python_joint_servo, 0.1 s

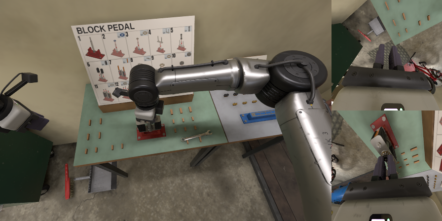R joints 94 16 -95 102 92 -85 13, 467 11 150, 0 0 -100, 95 -31 0, 9. L joints 109 69 -106 115 96 -79 5, 470 345 203, 13 -11 -98, -65 -76 0, 15. Torso joints 272. Base. Head -8 60. Camera 226 -10 605, 49 -7 -87, -14 -99 0
right.servo_j([1.634, 0.285, -1.666, 1.774, 1.613, -1.481, 0.229])
right.gripper.move(0.009)
left.servo_j([1.901, 1.206, -1.843, 2.010, 1.678, -1.381, 0.086])
left.gripper.move(0.015)
torso.move(0.272)
base.move(0.000, 0.000, 0.000)
head.move(-0.144, 1.049)

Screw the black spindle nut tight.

right.servo_j([1.643, 0.278, -1.678, 1.782, 1.620, -1.470, 0.705])
right.gripper.move(0.000)
